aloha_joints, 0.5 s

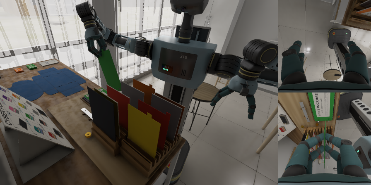R joints 104 97 -66 113 -52 108 45, 320 -355 316, 11 44 -89, -97 23 0, 0, tips 19 -5 130, 19 6 130, -19 6 130, -19 -5 130. L joints 129 91 -96 141 -63 111 -36, 273 298 234, 0 0 -100, 0 -100 0, 112, tips 19 66 131, 19 -66 131, -19 -66 131, -19 66 131. Torso joints 633. Base. Camera 854 209 576, -72 -42 -55, -53 85 5
[2.255, 1.592, -1.672, 2.453, -1.106, 1.939, -0.621, 1.00, 0.019, 0.066, 0.131, 0.019, -0.066, 0.131, -0.019, -0.066, 0.131, -0.019, 0.066, 0.131, 1.820, 1.694, -1.145, 1.977, -0.901, 1.891, 0.784, 0.00, 0.019, -0.005, 0.130, 0.019, 0.006, 0.130, -0.019, 0.006, 0.130, -0.019, -0.005, 0.130, 0.633, 0.000, 0.000, 0.000]

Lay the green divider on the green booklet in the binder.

[2.257, 1.590, -1.670, 2.452, -1.103, 1.942, -0.619, 1.00, 0.019, 0.066, 0.131, 0.019, -0.066, 0.131, -0.019, -0.066, 0.131, -0.019, 0.066, 0.131, 1.751, 1.780, -1.321, 1.850, -0.770, 1.854, 0.841, 0.00, 0.019, 0.016, 0.117, 0.019, -0.025, 0.107, -0.019, -0.027, 0.106, -0.019, 0.025, 0.107, 0.632, 0.000, 0.000, 0.000]
